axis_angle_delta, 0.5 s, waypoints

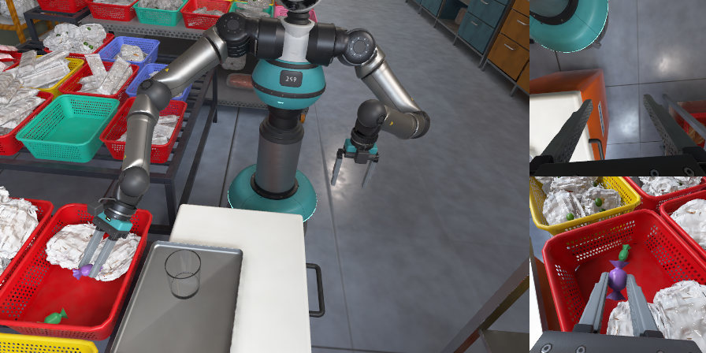R 583 -447 112, 60 -37 -71, -52 -85 0, 27. L 278 196 196, 0 0 -100, -1 100 0, 80. Camera 1062 -79 831, -77 3 -63, -4 100 9

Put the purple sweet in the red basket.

right position: 0.7 -0.3 -3.8; rotation: -0.60 -0.02 0.80 0.2; gripper: 1.7
left position: 0.0 0.0 0.0
